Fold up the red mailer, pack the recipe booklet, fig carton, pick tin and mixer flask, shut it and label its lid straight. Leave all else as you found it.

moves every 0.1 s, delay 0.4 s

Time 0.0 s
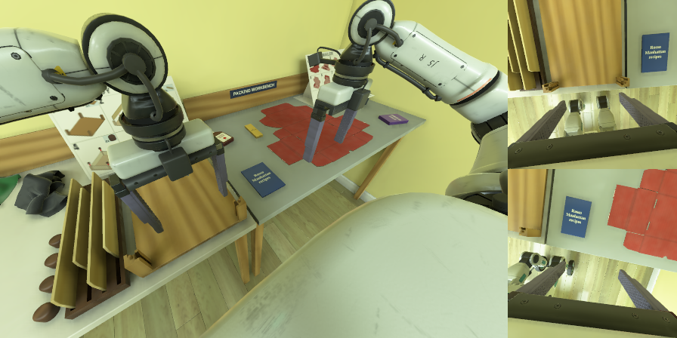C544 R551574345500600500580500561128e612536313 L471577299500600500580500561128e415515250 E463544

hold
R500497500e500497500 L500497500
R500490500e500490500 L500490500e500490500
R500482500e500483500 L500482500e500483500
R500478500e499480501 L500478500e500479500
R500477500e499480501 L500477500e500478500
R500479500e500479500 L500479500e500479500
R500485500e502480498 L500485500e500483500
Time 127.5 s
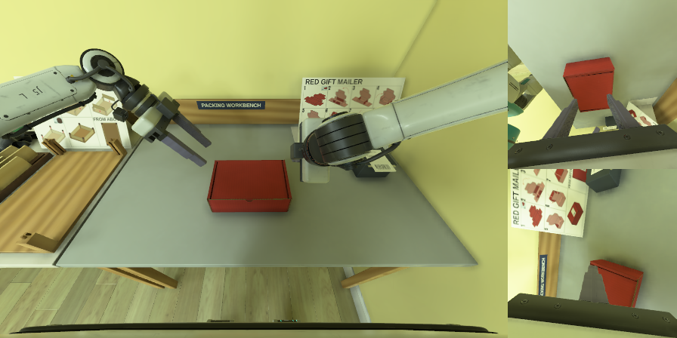C548 R534590341500576564500564424000e597499285 L468585341558582500499500600070e387537279 E500548

R501500500 L501500500500501500500 B500500435
B500500436
B500500442
B500500452
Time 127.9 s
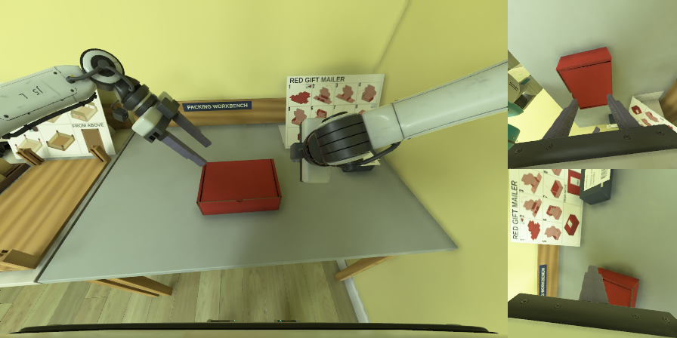C548 R534590341500576564500564424000e599500283 L468585341558582500499500600070e388537282 E500548

B500500466
R499500500 B500500484
R498500500 L498500500500499500500
hold
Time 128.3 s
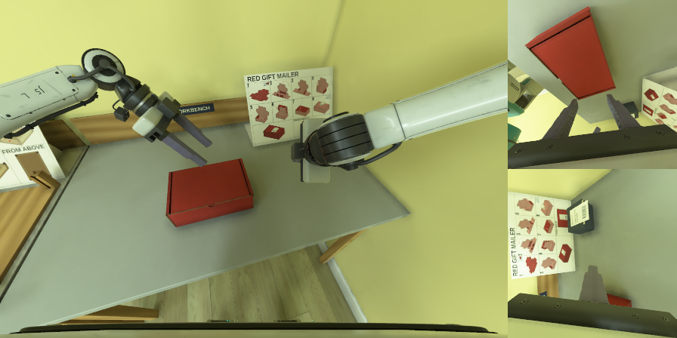C548 R534590341500576564500564424000e598500283 L468585341558582500500501600070e388537281 E500548

hold
hold
R513506512504496501540e525522497 L482506491500495500500
R526512524508492502500e548545491 L464512482500490500500
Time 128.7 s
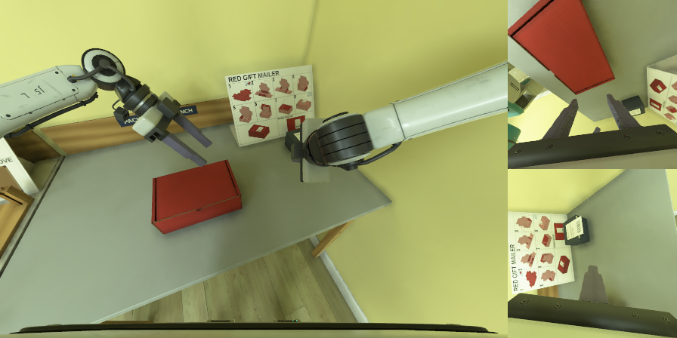C548 R534590341500576564500564424000e597500285 L468585341557582500499501600070e387537279 E500548

R533514527509491502500e555553482 L458514479500489500500
R533512527509491501500e549549475 L458514480500489500500
R532513528509491501500e540543472 L458515480500489500500
R532513528509491502500e530536472 L458515479500489500500
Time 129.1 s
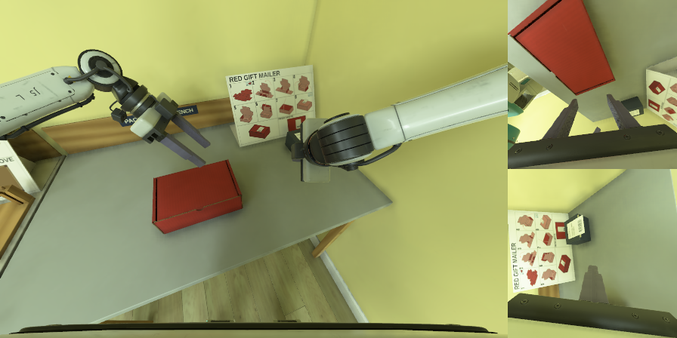C548 R538592345497574567502567426000e607509283 L462587338557582503493501600070e380538271 E500548

R532513527510490502500e526532471 L458514479500489500500
R531513526510490502500e521533474 L461513481499490500500
R532513526509491502500e514531477 L476507489499494501500e495498481
R530512524508492502500e509526483 Le500500493
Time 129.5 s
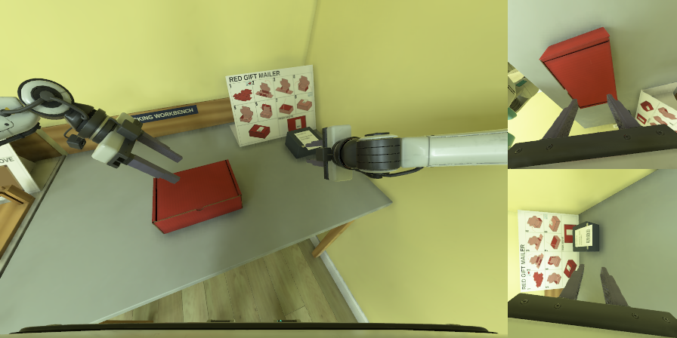C548 R552598358485564575510577437040e625528272 L444593329556582514476500597070e369539251 E500548

R519507515505495501500e504515491 L500500500500500500500
Re501506497
hold
hold
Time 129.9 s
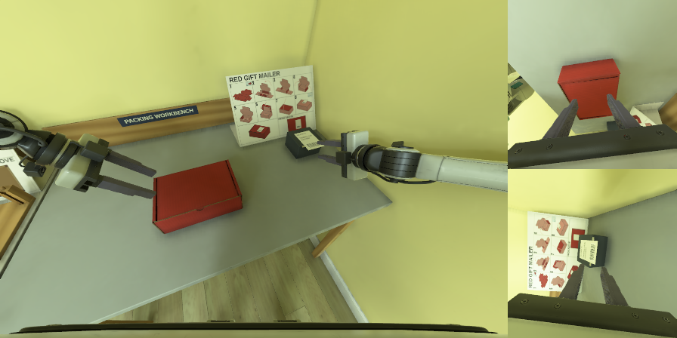C548 R566603369472553580517585450040e631541263 L430598323554582520464500593070e366538240 E500548

hold
hold
R499500500
hold
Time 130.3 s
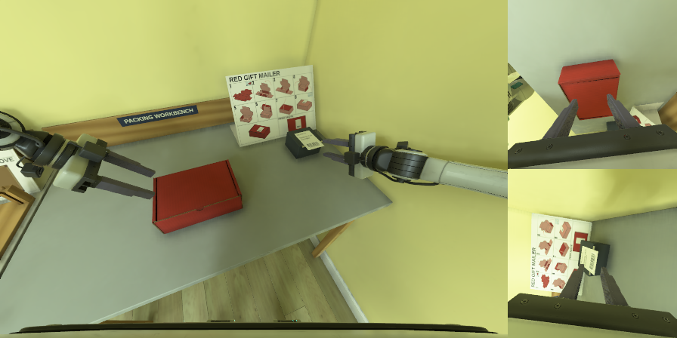C548 R569605372470550581518586453040e632543262 L430598323554582520465500593070e366538239 E500548

hold
R497507509
R494513518501499500500
R494513520e489516515
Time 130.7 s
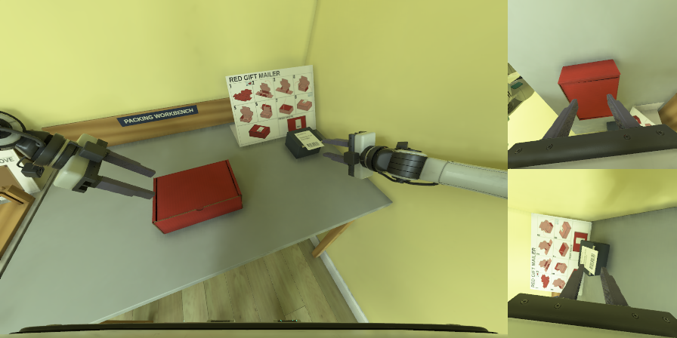C548 R569605372470550581518586453040e632543262 L430598323554582520465500594070e366538239 E500548

R495511517e490516512
R495509514e491514510
R495507514e492512508
R495507513e491512509
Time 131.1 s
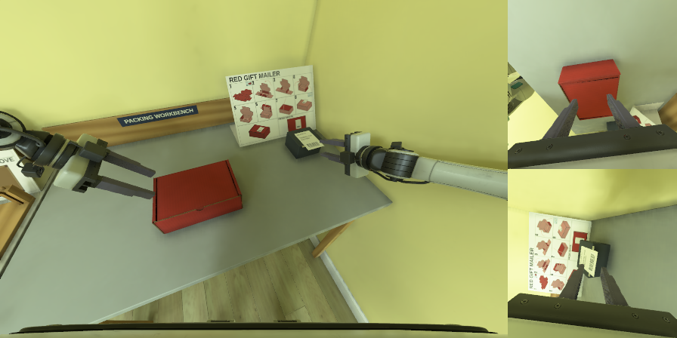C548 R567608377469550581518587454040e628547267 L430598323554582520465500594070e366538239 E500548

R496506512e492509508
R498504507e495507504
hold
hold
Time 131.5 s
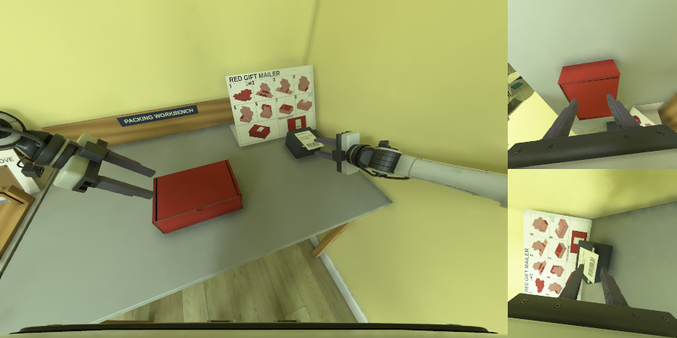C548 R565612383469550581518587454040e624552271 L430598323554582520465500594070e366538239 E500548

R500499500500500500460
hold
hold
hold
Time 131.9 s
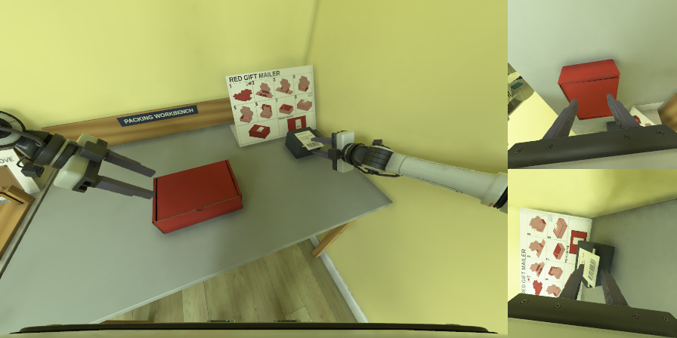C548 R564614386469550581518587454040e623554272 L430598323554582520465500594070e366538239 E500548

hold
hold
hold
hold
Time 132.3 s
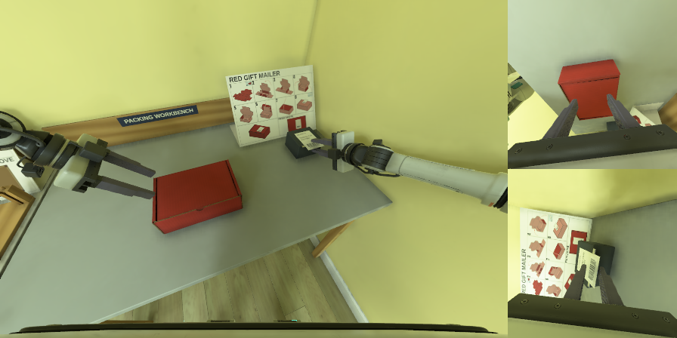C548 R564614386469550581518587454009e623554272 L430598323554582520465500594070e366538239 E500548

R501503498
R501496498
R501483497e505489497
R502469495
